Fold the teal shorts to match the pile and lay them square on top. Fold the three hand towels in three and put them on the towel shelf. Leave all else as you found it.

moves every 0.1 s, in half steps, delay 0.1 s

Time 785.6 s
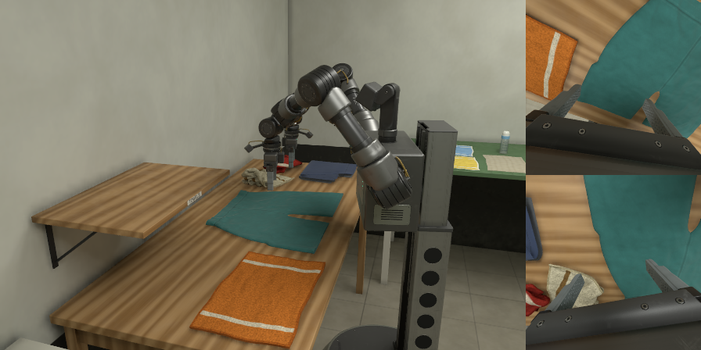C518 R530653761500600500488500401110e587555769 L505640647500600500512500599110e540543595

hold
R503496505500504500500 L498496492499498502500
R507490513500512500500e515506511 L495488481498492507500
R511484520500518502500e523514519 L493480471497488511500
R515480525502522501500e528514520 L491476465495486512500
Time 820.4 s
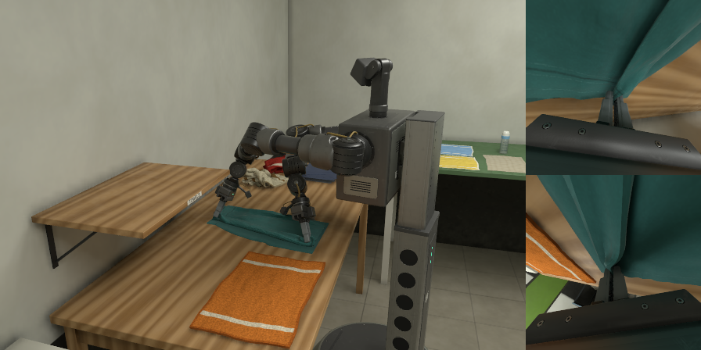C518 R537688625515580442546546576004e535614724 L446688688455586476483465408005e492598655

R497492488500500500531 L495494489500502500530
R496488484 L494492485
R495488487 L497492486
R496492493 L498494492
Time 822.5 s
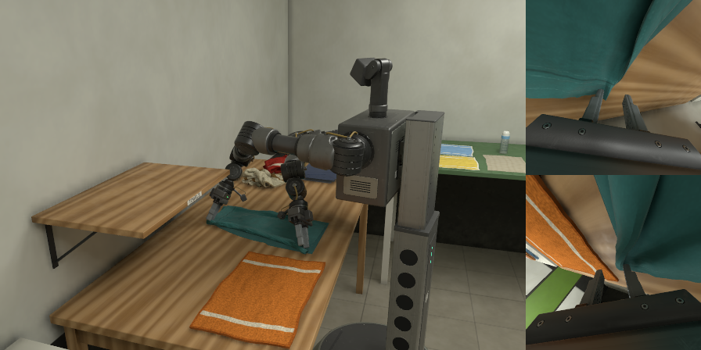C518 R531682611508573432548557567035e535617718 L442683674454583469487458410035e486591648

R492454518 L520456507508502498500
R492454518 L520456507509504496500
R492458517 L520458505509504496500
R495474512 L513472503
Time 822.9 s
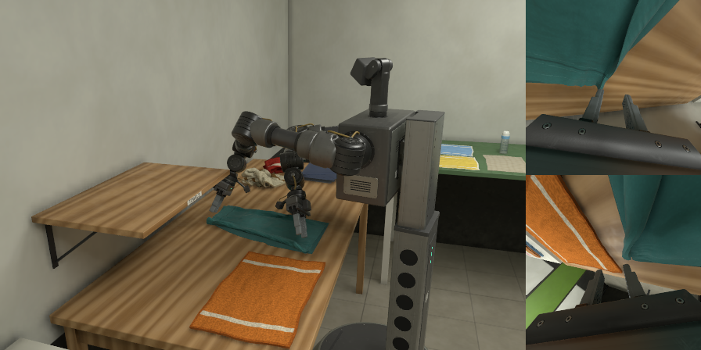C518 R530674615508573432547557567035e535611723 L446675675454585474484464408035e484582643

R499488504
hold
hold
hold
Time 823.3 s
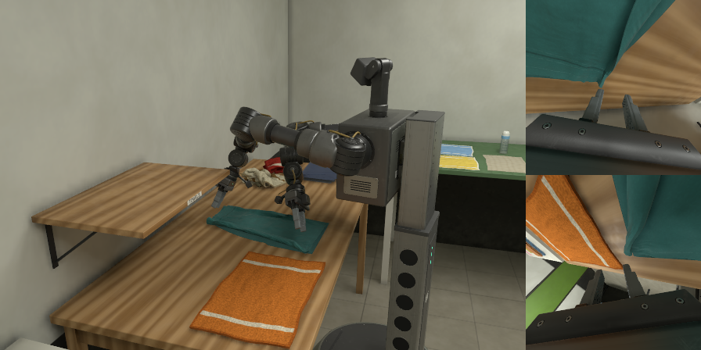C518 R529671616508573432547557567035e535610723 L447673676455586476483465408035e484581642

R505494538506506500500e503476528 L509500496496500493500
R509486576512510499500 L519500493493500487500e509492510
R509480601514512498500 L523500494490500484500e512490514
R510480603514512498500 L525500494490500484500e515486519
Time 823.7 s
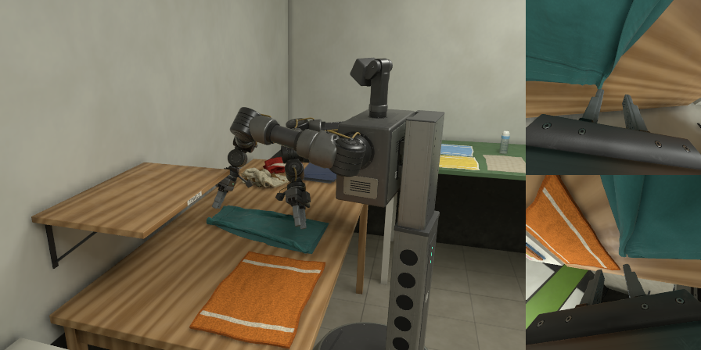C518 R530670625505576436551554567035e536604733 L449673675460587473481463409035e485580644

R511480598516510498500 L523500492490500484500
R511480598516510498500 L522498490490498484500
R511480598516510496500 L522500490490498484500e512498515
R511482600516512496500 L523500492490500484500e515494517
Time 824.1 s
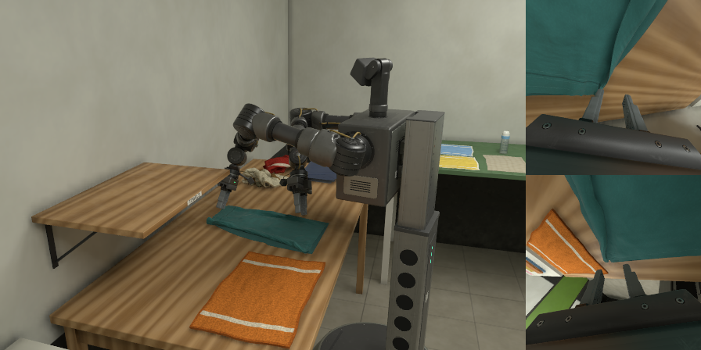C518 R532666646501583444557546568035e542595747 L454673673470589466478459412035e487579647

R511482600516512498500 L525500492490500484500
R511480598516512498500 L525500492490500484500
R511480598516510498500 L522500490492498484500
R509482599516512496500 L524500490492498485500e512498515
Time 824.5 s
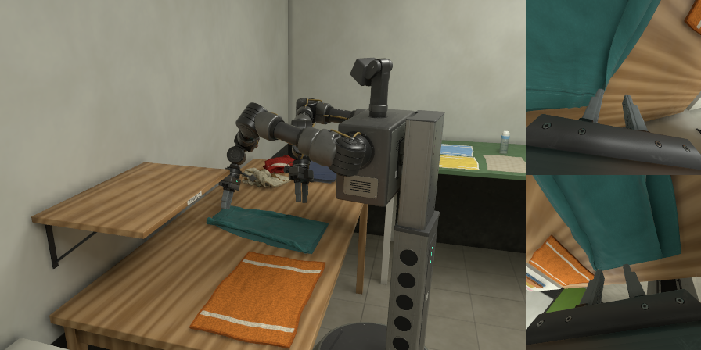C518 R534661666498588453563538568035e550586759 L459673672480589460473456415035e489580650

R501486595515516494500 L538502486494500491500e507486504
R494488590512522491500 L553506482e498482490
R490490589512526491500 L558508477e489484480
R489492587512526489500 L558508475e491482482
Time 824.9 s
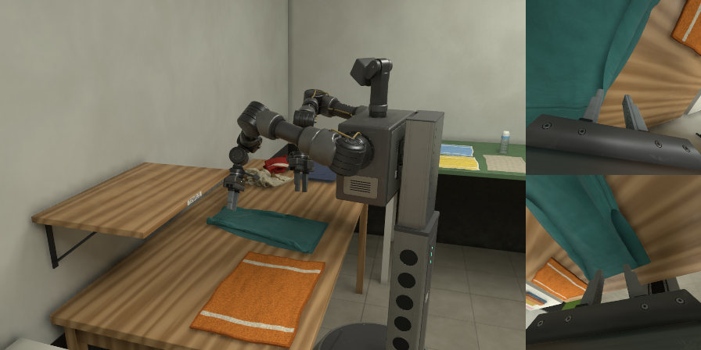C518 R534658688496593462575527560035e559580769 L468674668485589457470454416035e489577649

R488492590512526489500 L560510475e497480488
R490492589512526489500 L560510477e502478493
R490490591512526491500 L561508478
R490490589512526491500e537476524 L561508478
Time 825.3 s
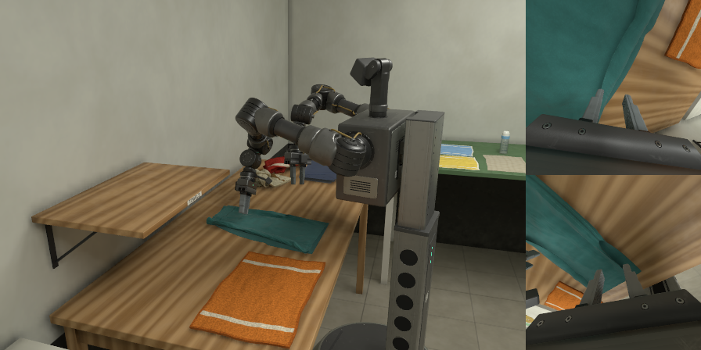C518 R532657706497596471586517547035e568575776 L480676663485589457471454416035e489573647

R488492590512526491500e534478520 L560510477
R488492583510524491500e529482515 L556512476
R487494563504522493500 L540518478
R485498537500520494500 L520524482
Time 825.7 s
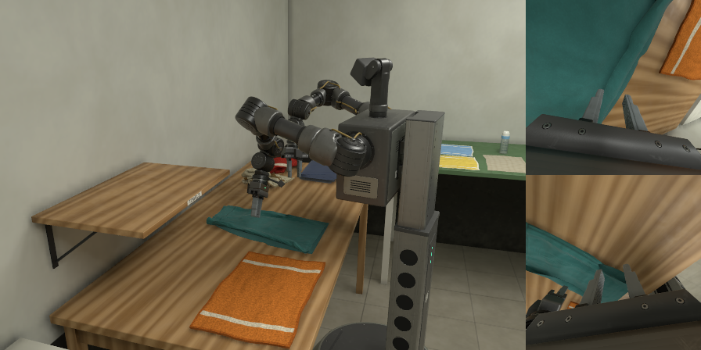C518 R530655721498597477594510534035e574572780 L491678659485589457471454416035e488574646

R483502523499520494500 L508528483
R480500519497520495500 L504530484
R481500521497518497500 L506530484
R483500521495518497500 L508528483
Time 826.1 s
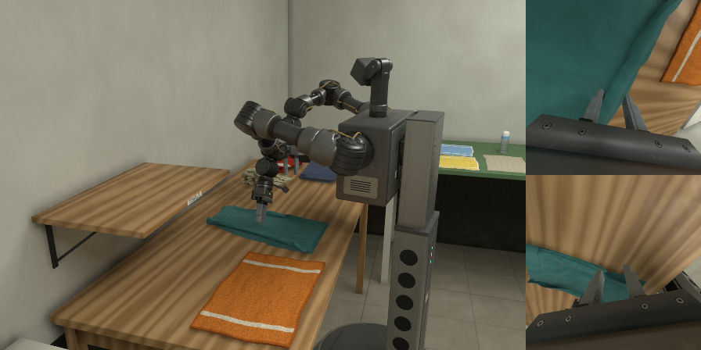C518 R526655727499597475598506520035e575573781 L493684656485589457471454416035e487579646

R477502514493522498500 L501518479
R468502506494524500500 L493506471
R463504501494524500500 L485500467
R462506497492526500500 L485500465
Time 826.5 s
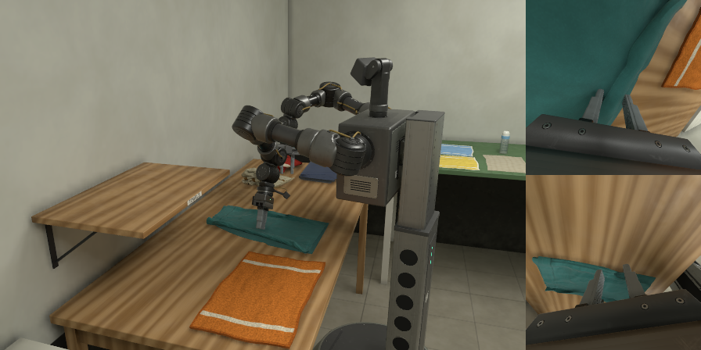C518 R521655729496596471600506505035e575576781 L492687651485589457471454416035e484580643

R463506499492526500500 L488500468
R463504501492526502500 L488498470
R463504501492526502500 L488498468
R463504501492526500500 L487500466
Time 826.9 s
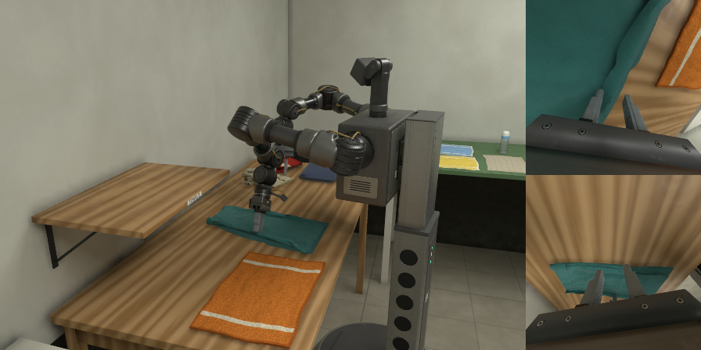C518 R513657729490594467599505486035e573580781 L490687644485589457471454416035e481580637

R463506501492524500500 L487500466
R463506501492524500500 L487500466
R463504501492526502500 L488500468
R463504501490526502500 L488500468
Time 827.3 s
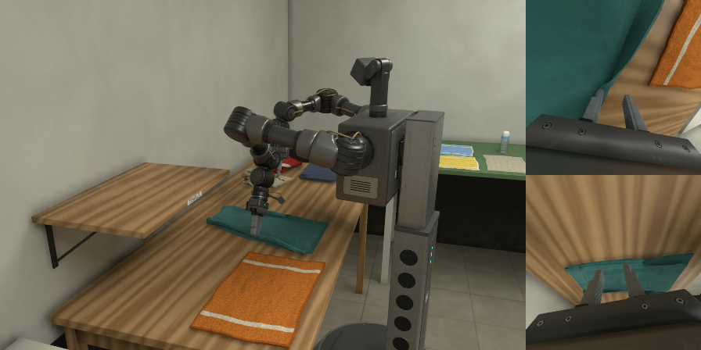C518 R504658730483592463594504466035e572584781 L487687637485589457471454416035e478579631

R463504501490526501500e496512499 L487500466
R463506501492526500500 L487500466
R463504501492526500500 L487500466
R467504500492524500500 L487496472
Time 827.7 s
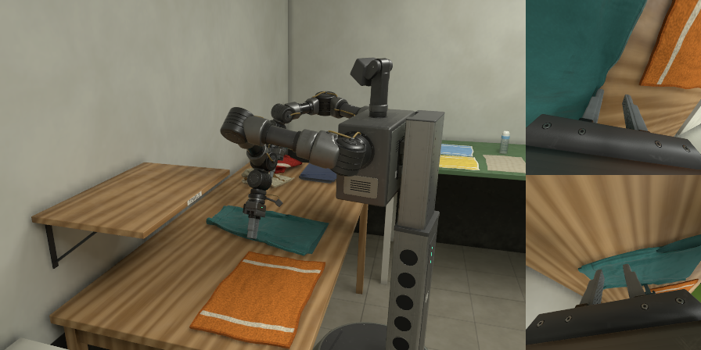C518 R497659730476589461586501450035e570587780 L484687630485589457470454416035e476579625

R478502502 L490478494
R492502500 L494460518
R500500502500502502500 L496450532e518452514
R502500501 L496450532e520452515
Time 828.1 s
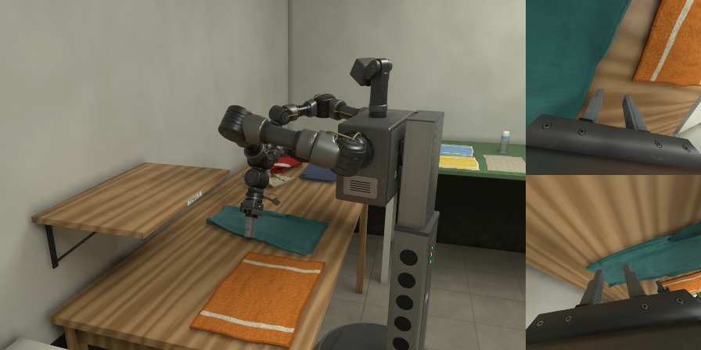C518 R494659730474588461583500444035e569588780 L482682631485589457471454416035e477573624

R502500500500500500500 L494450533
R500500500 L493454531
L495470520
hold
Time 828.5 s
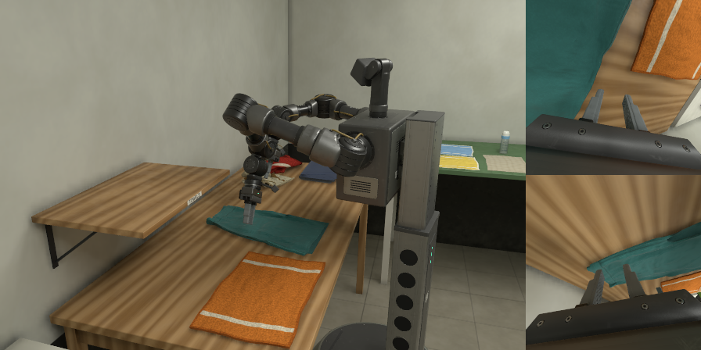C518 R494659730473588461583500444035e570588780 L481672637485589457471454416035e480566626

hold
hold
hold
R487504497498502500500 L489500515504488501500
R476510494499502502503 L480498534509476504503
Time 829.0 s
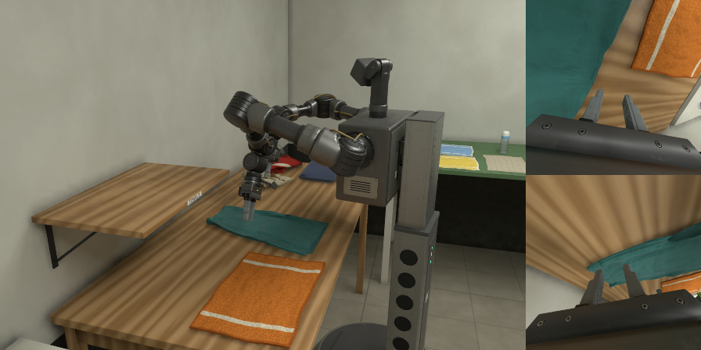C518 R494659730473588461583500444035e569589780 L481671637485589457471454416035e480566626

R467514494497502503500 L472498544512470505500
R468514496497502503500 L472500544512472505500
R470514495497502503500 L472498544512472507500
R471514493497502503500 L474498544512472507500
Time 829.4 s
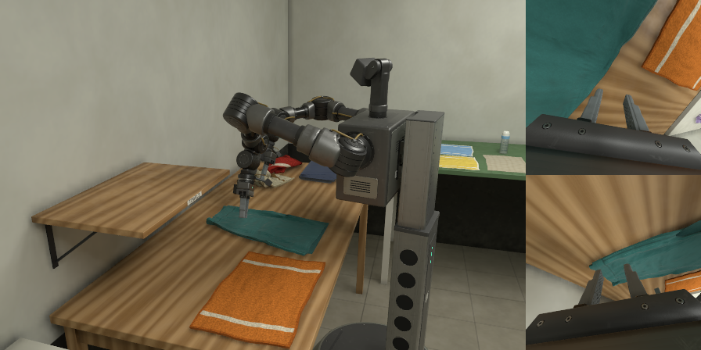C518 R488662729471587460582500443038e565592777 L475671646490592462490461409038e480567627

R469512493 L474498544514472505500
R467512494497504503500 L472498544514472505500
R467514494 L470498543512470505500
R470514495497502503503 L472498544512470507503
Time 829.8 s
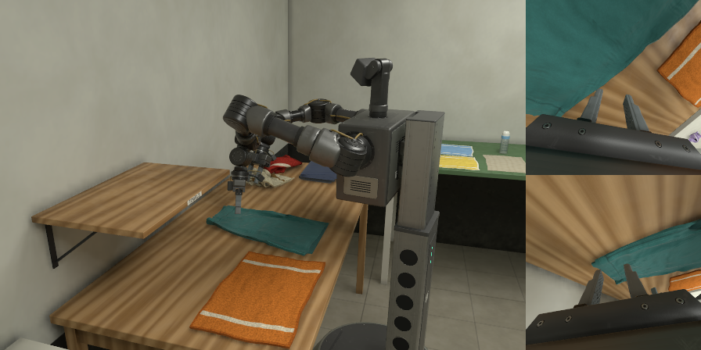C518 R480665728469585458581500441038e561595774 L469671656494595469514470406038e479570628

R470512495497502503500 L472498544512472507500e503506512
R469514493497504503500 L472500542512472507500
R467518484 L469506539510470508500
R465522476 L466516536509468510500
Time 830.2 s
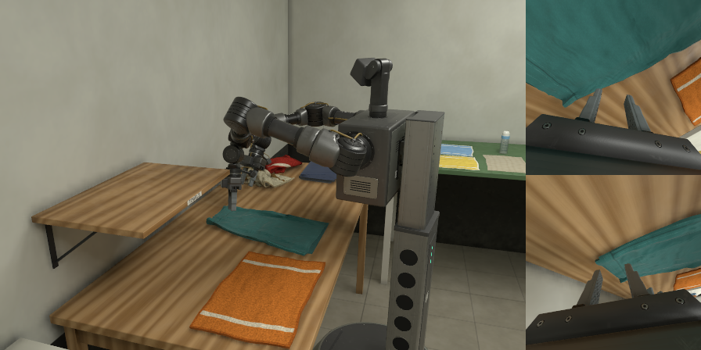C518 R475668726467584457580500440041e557597769 L464670664495597475532478408041e480572631

R462524471 L461520535507468513500
R462524471500500500500 L461520535506468515500
R464524470 L463518534506468515503
R465522470500500500503 L465518532506468515500
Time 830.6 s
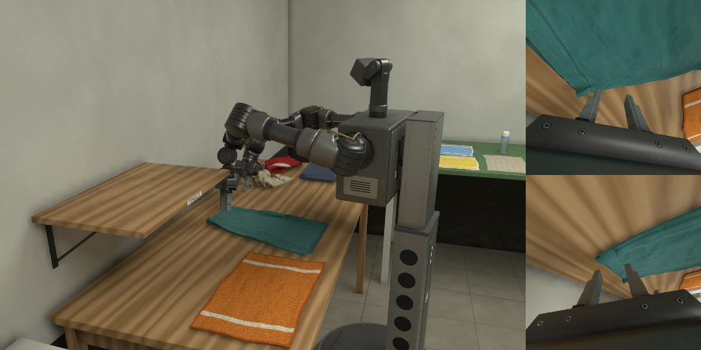C518 R466673720467584456580500440041e550601760 L455675672492597478556486418041e481578636

R464522470 L463520532507468513500
R464524470500500502504 L463520532507468513500
R464526470 L463520534507466513500
R466522473 L465516532505468513500
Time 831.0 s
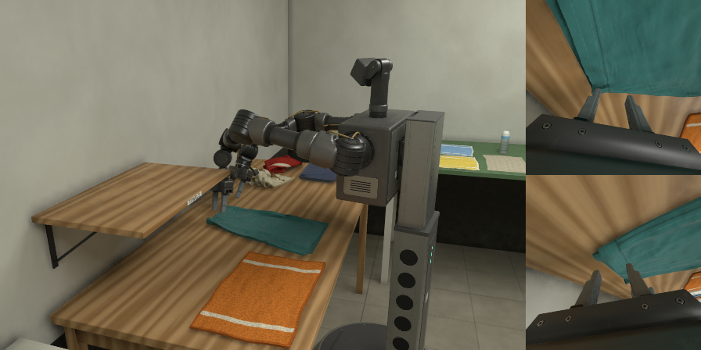C518 R460678714467584456580500440045e543604750 L449678678488597480572495431044e483586643

R477512483 L478510520504480509500
L492504508
hold
hold
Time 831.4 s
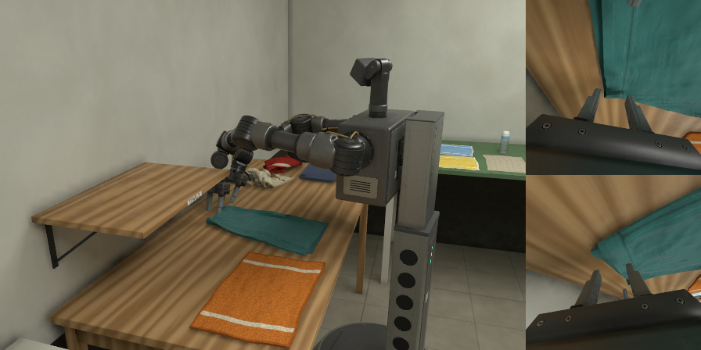C518 R456680712467584457580500440045e541606744 L445680681486597481580500440044e485589646

hold
R497516503499498496500 L497516503497500497500
R491532506496496493500 L493532506495500495500
R489542507494496491500e474534420 L494544508492498494500
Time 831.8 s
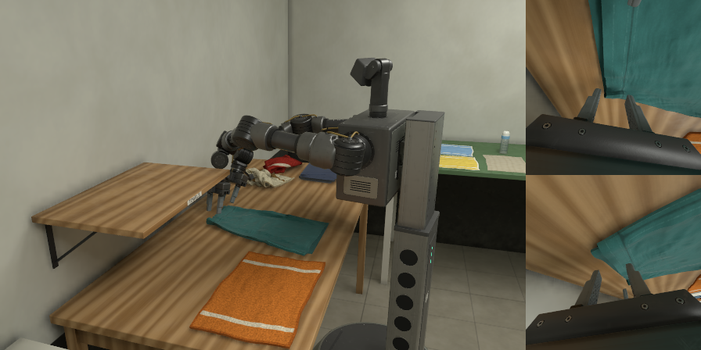C518 R455683712470584455581498441045e539608739 L444683682488597479580497440044e487594650

R487536507496496493500e479538417 L494538508492498494500
R493524504e489532441 L498528507
R498512500500498500500 L499514504
R500510500 L500510498
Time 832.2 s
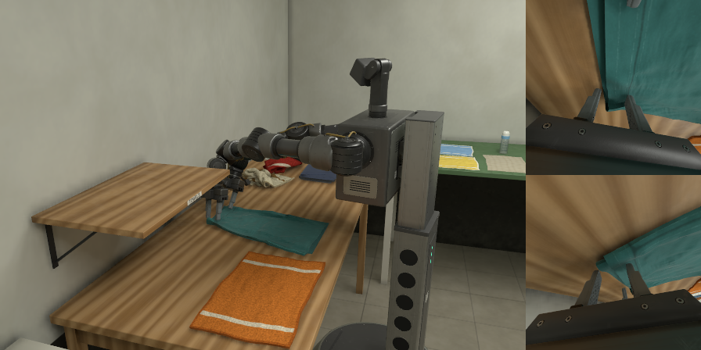C518 R454689713473584453582494443045e536614727 L443689683491597476580493441044e494605658

R500512498e502508501 L500510498
R498512500e501504506 L500512500
R500510500500500500494e502502508 L500512500500500500494
R504508499 L502508500
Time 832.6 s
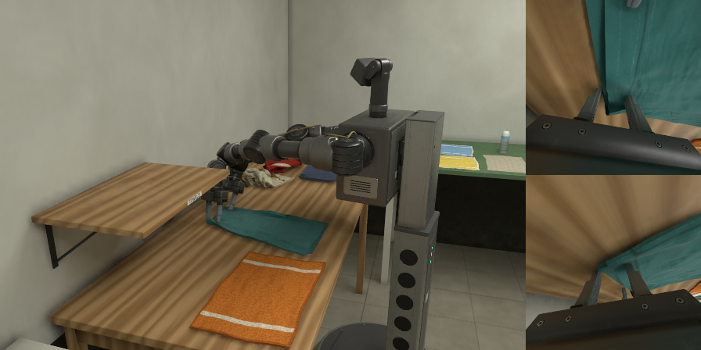C518 R454690713473584452582494443045e536615728 L443691683491597476581493441044e494606658

R503508497500500500487 L503506497500500500490
R501508498 L503506497500500500493
R502508500502500500492 L501506498500500500490
R503508497 L503506497
